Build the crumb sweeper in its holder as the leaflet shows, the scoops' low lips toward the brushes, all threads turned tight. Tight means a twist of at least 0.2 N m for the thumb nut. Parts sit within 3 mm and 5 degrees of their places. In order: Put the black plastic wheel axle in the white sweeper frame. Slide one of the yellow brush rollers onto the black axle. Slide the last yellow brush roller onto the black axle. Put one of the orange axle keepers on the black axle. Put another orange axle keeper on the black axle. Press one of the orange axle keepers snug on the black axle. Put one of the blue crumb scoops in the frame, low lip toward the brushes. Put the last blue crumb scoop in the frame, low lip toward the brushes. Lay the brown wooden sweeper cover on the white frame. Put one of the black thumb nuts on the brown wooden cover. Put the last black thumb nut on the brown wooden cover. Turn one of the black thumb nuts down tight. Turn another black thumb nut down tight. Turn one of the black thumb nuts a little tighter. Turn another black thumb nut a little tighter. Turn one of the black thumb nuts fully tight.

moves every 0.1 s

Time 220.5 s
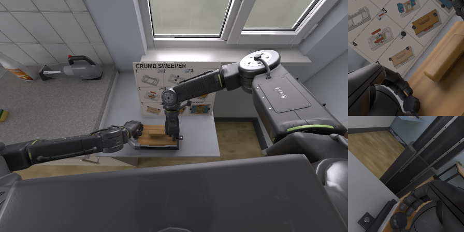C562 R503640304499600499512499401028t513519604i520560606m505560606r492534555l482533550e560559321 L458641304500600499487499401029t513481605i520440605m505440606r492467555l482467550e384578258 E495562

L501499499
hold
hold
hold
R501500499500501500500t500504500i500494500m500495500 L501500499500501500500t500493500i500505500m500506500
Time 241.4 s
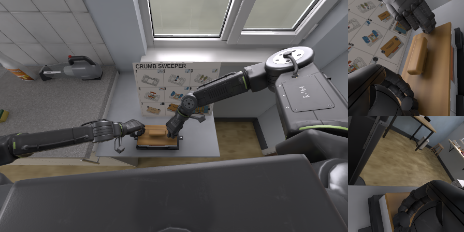C562 R503642304502600501423502437018t511524604i520554605m505554605r492533551l483533547e579555318 L458642303499600500425499434018t513476604i520446605m505445605r492466552l482467546e380567258 E495562

R501499498499540501500i499493498r500500498l500500498e524503490 L501499500500535499500r500500498l500500498
R501499497499533501500e524512488 L501499500500535500500
R501499497499529501500 L501500500500537501500e510479530
R501499497500526501500r500501498l500501498 L501500500500540501500r500499498l500499499
R501499497501526501500 L501499500500546500500
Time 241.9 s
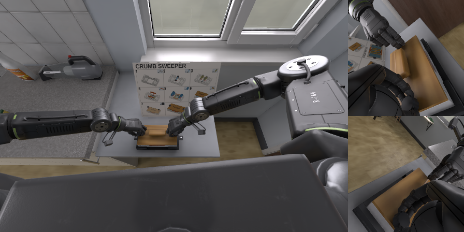C562 R503642304501600499402501480018t511524604i520554605m505555605r492533549l482533545e589560313 L458642303499600500402499479018t514476604i520446605m505446605r492466549l482466544e382557269 E495562

R501500498501527501500 L502499499500551499500
R501500498501531500500 L502499499500555499500
R501500498500536500500t506513497r499501499l500501500 L502499499499556499500t498487497r500499499l500499499
R501500498500544500500 L502499499499557499500e528508535
R501500498501552500500 L503499498499557500500
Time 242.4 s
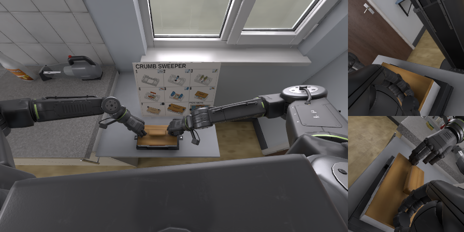C562 R503642304501600499403502525018t511523604i520554605m505555605r492535547l482534543e597575303 L458642303500600500414500551018t514476605i520446605m505446605r492465548l481465543e389559280 E495562

R501500498501559500500e492548475 L502499498500557500500e535500539
R501499499502562501500e480546481 L502499499500556501500
R501499498502549501500 L502499499500543501500
R501499498502530501500 L502500499499526501500
hold
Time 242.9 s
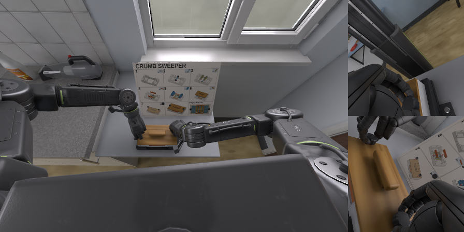C562 R503641304500600499443501582018t513524605i520555605m505555605r491535547l482535543e592591295 L458642304500600501465500594018t514477605i520446605m505446605r492465547l481465543e400559292 E495562

Lt497487496i499505499r500499499
hold
R501499498500500500500
L501499499500500500500
hold
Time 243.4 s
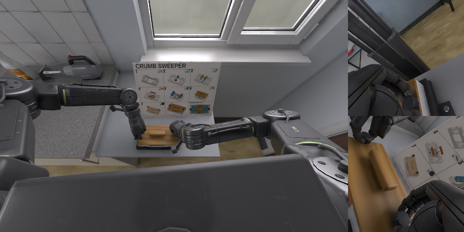C562 R504642304500600499447501584018t513524605i520555605m505555605r491535547l482535543e592592295 L458642304500600500468500595018t514476605i520446605m505445605r492464547l481465543e401559292 E495562

Rt502512497i498491498r500501499l500500499
hold
Rt501508498i499494499m500495499r500501500 Lt498491498i499504499m500504499
R500499499500499500500t501502499i500498499m500498499r500500501l500500501 L502499498500499501500t499497500i500501500m500501500
R501499499500496500500t500499500i501500500m500501500r500499501 L503499497500497501500t500501500i500499500m500499500
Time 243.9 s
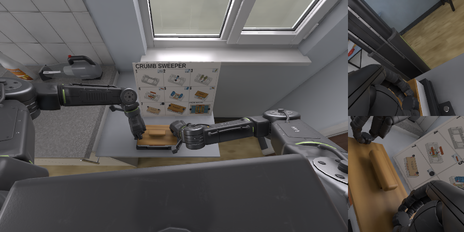C562 R503641304500600499446501584019t512523605i520556606m505555606r492536547l482535543e592592295 L457642304500600500467500594020t513477605i520445606m505445606r492464547l481465543e401559292 E495562

R501499499500490500500t500499500i500501500r500499500 L503499498500490501500t500501500i500498500m500499500
R501498498500481500500t500498500i500502500m500502500 L502498498500480500500t500502500i500498500m500498500
R500499498500466500500t500498500i500503500m500503500 L501499498500462500500i500497500m500497500e477499479
R500499499500454500500t500497500i500503500m500504500 L500499498501446500500t499503499i500497500m500497500
R500499499500446500500i500503499m500503499e512453523 L500499498500435500500
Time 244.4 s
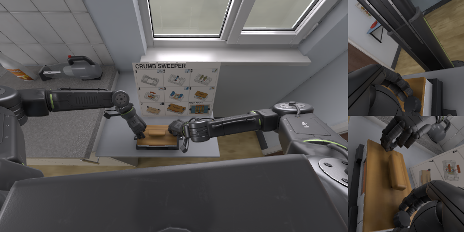C562 R503642304501600499417501556027t512521605i521560606m505560606r492535547l481535543e595585297 L458642304499600500429499570027t513481605i520441606m505441606r492464547l481465543e395559287 E495562

R500498499500444501500i500501499 L499499498500431500500
R500498499499445501500t500499500m500500499r500500503l501499502 L499499499500432500500i500499500r500500501l500500501e471492463
R500498500499447501500i500499500m500499500r500499503l500499502 L500499499500436499500e476494466
R501498501499450501500r500499506l501498503 L501499499501446498500t500499501r500502505l501502504
R502498504500453500500l500499504e459445535 L502498498501458498500r500501503l500501503
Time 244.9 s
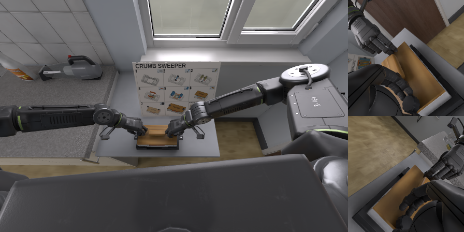C562 R503641303501600499402501482028t512519605i520560605m505560605r492534552l482533546e591562312 L457642304498600500401498489029t513482605i520440606m505441606r492465550l482466545e383556272 E495562

R502499506501454500500e472477519 L502498497501465498500t500499500r500502505l501502505
R500499503500450500500r500500502l500500503e480507508 L503498497500468499500r500501504l500500503
R499498499499444501500r500500502 L503499498500466499500r500501504l500500501
R500497497498441501500 L502499499500462500500t499500500r500500502l500500501
R500497498498440501500e463513510 L500500499501454500500r500500502
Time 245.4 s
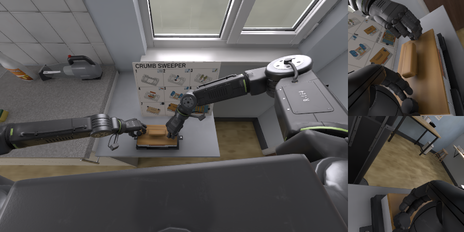C562 R503641304501600501440501420028t512519605i520560605m505560605r492534555l482533550e580560317 L458641303499600498418499443028t513481604i520440606m505441606r492466555l482467548e380562262 E495562

R499498498499440500500 L499500500501444500500r500500501l501501502
R499499499500441500500e449497513 L499499501502435500500
R500500499500441500500 L500498501502430500500
R501500499500451500500e452490509 L501497501503440500500
R501499500500468499500 L501497500502461500500
